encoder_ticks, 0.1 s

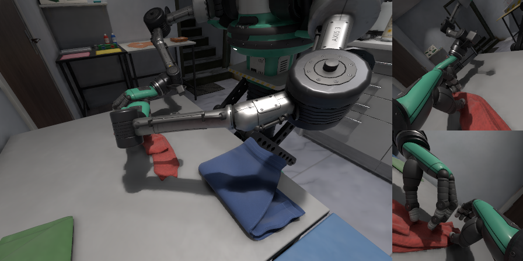R joints 85 37 -116 114 -12 -73 112, 529 -50 188, 57 6 -82, 82 9 57, 40, tips 14 20 124, 21 74 125, 4 74 125, -13 75 122, -27 77 110. L joints 63 35 -71 73 133 -66 -91, 480 24 189, -12 -48 -87, 21 84 -50, 25, tips 15 -27 125, 21 -67 126, 4 -67 125, -13 -68 122, -27 -69 110. Torso joints 245. Base. Camera 540 515 487, -34 -75 -57, -89 45 -5
3014,2464,723,3350,1907,1212,3322,40,14,20,124,21,74,125,4,74,125,-13,75,122,-27,77,110,2770,2451,1236,2883,3565,1292,1016,25,15,-27,125,21,-67,126,4,-67,125,-13,-68,122,-27,-69,110,245,0,0,2048

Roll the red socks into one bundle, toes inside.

2998,2457,718,3327,1891,1220,3335,40,15,19,124,21,74,125,4,75,125,-13,75,122,-27,77,110,2755,2440,1237,2864,3561,1293,997,26,15,-26,125,21,-67,126,4,-67,126,-13,-68,122,-27,-69,110,245,0,0,2048
